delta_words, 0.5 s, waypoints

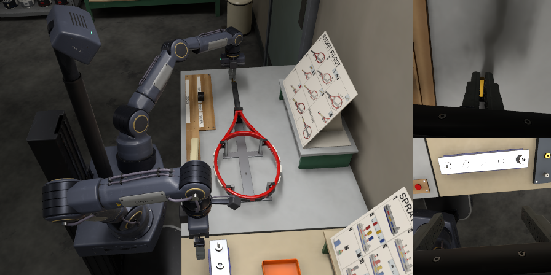R -43 885 514, 0 100 0, 5 0 -100, 110. L 93 1149 1530, 0 100 0, 100 0 5, 6. Base. Camera 1231, -2 72 70, 100 3 0

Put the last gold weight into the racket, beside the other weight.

R near 1 tipaway 0 L near 9 tipaway 0 close 6 B500500500
